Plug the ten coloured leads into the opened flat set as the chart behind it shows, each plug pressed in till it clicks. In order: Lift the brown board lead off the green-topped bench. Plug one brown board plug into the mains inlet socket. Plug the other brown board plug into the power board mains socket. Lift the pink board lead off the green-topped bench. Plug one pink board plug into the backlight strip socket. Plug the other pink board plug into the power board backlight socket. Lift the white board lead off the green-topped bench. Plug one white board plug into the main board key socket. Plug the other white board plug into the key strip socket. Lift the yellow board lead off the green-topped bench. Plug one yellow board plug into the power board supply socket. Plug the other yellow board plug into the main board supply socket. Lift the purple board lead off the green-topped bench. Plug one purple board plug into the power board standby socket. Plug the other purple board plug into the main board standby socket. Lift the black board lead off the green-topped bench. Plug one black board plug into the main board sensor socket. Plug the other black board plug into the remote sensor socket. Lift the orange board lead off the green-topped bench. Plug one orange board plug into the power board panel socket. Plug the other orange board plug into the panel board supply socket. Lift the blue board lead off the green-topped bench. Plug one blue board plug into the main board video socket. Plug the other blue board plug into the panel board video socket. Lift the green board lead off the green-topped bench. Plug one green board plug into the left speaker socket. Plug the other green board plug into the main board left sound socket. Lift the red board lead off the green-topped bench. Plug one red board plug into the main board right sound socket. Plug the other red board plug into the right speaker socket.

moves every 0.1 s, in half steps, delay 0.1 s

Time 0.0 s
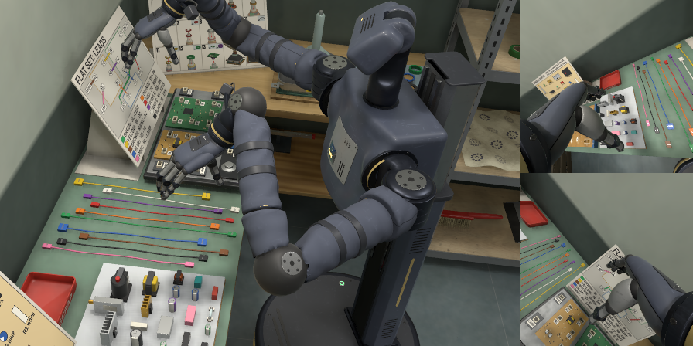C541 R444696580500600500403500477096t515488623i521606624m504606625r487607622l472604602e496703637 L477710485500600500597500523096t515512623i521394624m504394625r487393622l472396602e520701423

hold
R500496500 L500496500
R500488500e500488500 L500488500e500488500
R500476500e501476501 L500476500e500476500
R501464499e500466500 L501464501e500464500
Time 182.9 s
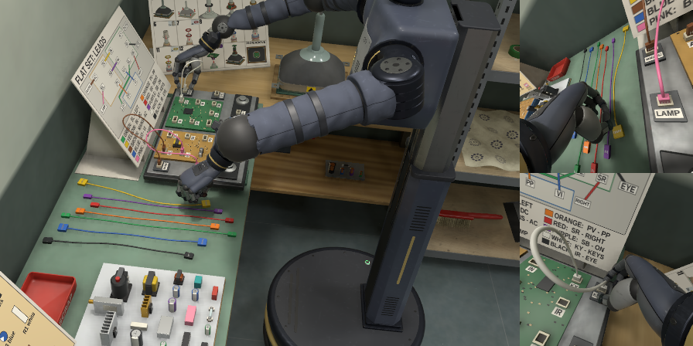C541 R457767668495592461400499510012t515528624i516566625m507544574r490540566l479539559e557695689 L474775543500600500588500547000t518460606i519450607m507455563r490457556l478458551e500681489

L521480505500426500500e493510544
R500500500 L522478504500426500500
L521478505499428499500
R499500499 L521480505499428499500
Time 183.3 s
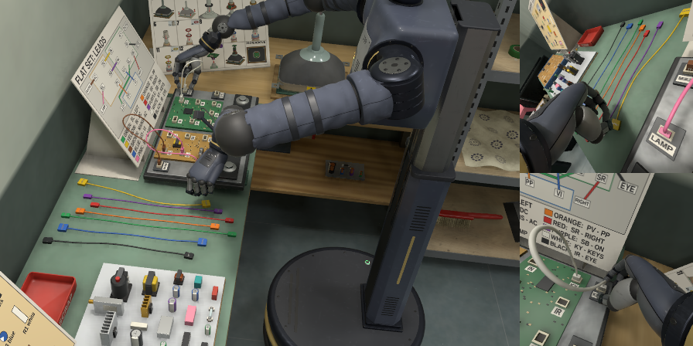C541 R457767668495592461400499510012t515528624i516566625m507544574r490540566l479539559e557695689 L479771544500600500551500586000t518460606i519450607m507455563r490457556l478458551e500685497

L518480505500430500500
L515490502500446500500e500508521
L510498502499464499500
L504506502499482499500
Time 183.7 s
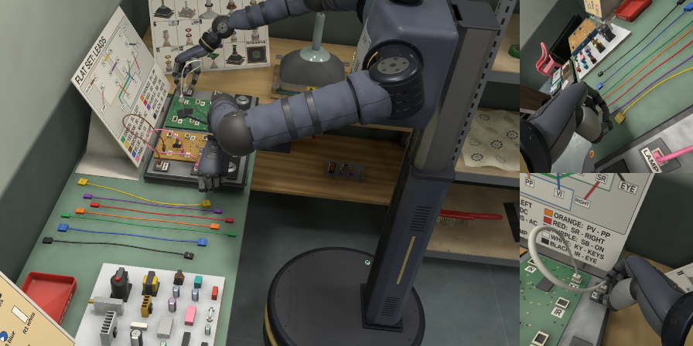C541 R457767668495592461400499510012t515528624i516566625m507544574r490540566l479539559e557695689 L482768545500600500512500599000t518460606i519450607m507455563r490457556l478458551e500687501

L503510500
hold
L500502500
hold
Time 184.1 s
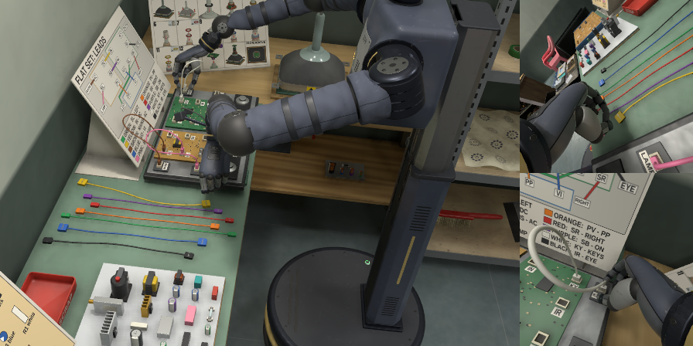C541 R457767668495592461400499510012t515528624i516566625m507544574r490540566l479539559e557695689 L482769545501600500510500600000t518460606i519450607m507455563r490457556l478458551e500688502

hold
L500514500501488501500
L501524501500478503500t500499498i500499498m500500502r500501502l500501501
L503518500500484500500t500508500i499489500m500500504r500502507l501501503
L501510499500492500500t499515501i498484501m500503508r500502506l501502507
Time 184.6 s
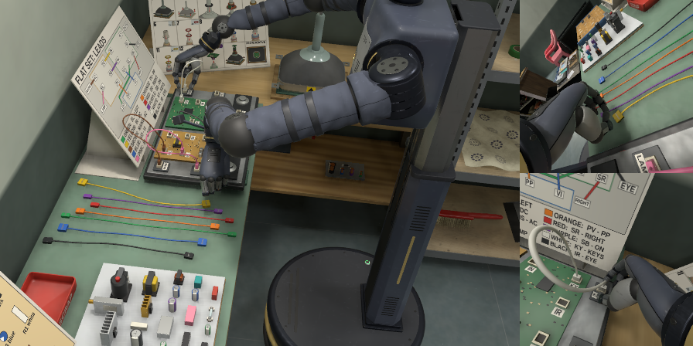C541 R457768668495592461400499510012t515528624i516566625m507544574r490540566l479539559e557695689 L482773546500600500500500600000t517460606i519448607m507455564r490458557l478459551e501691503

L500526500500480500500t500512500i498484501m499501508l501501505
L501546501500466500500t500509500m499500506r500500502
L501546501500474500500m500499504r500500502l500500502
L500536500m500500502r500500502
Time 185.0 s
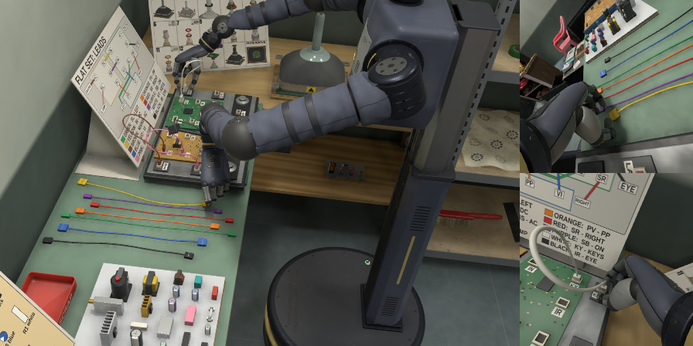C541 R457767668495592461400499510012t515528624i516566625m507544574r490540566l479539559e557695689 L483780546500600500483500599016t517474606i517431608m506457573r490460563l479461557e504696507

L500522500501498501500r500500502l500500502
L501514499r500500502
L500506500500500500500
hold
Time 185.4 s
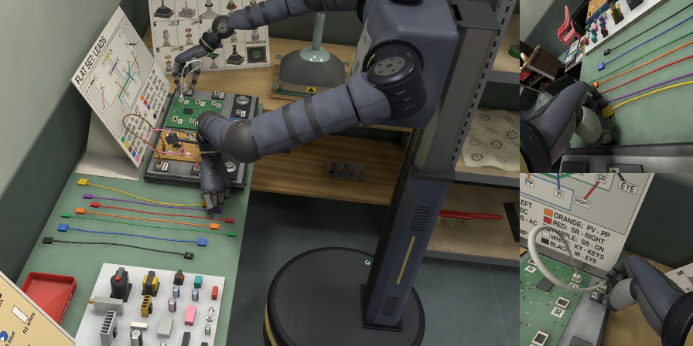C541 R457767668495592461400499510012t515528624i516566625m507544574r490540566l479539559e557695689 L483784546499600500481500598017t517476606i517431607m506457574r490460566l478461559e504698508

hold
hold
Li499499501
Lt500495500i500504501
hold
